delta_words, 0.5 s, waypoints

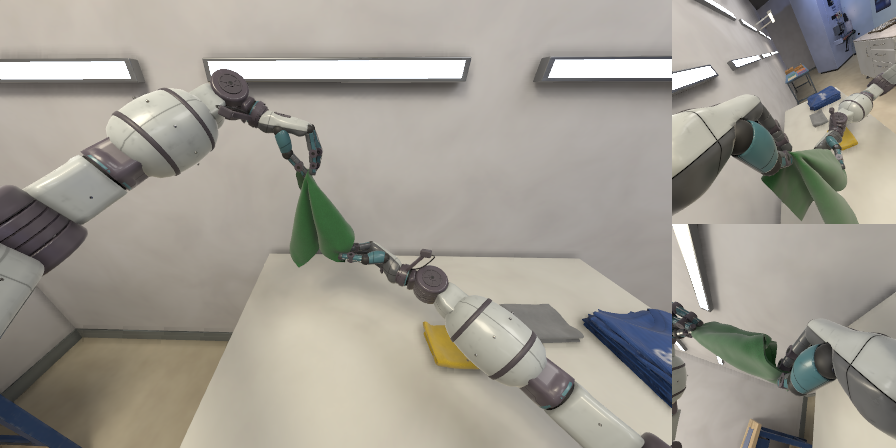R 24 413 538, -98 -12 -12, -14 10 99, 0, tips 19 49 153, 31 62 155, 7 65 155. L -73 175 606, 32 95 -2, -94 31 -13, 0, tips 21 -45 153, 29 -64 154, 10 -64 157. Base. Head 0 30. Camera 1525, 0 50 87, 100 0 0

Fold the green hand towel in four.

R right 42 up 34 away 3 tipaway 6 cw 5 tipright 17t507538482i497476488m500487493 L left 34 down 10 away 1 tipnear 4 ccw 2 tipright 4t504463483i500523489m497515491 B500500500 E500501
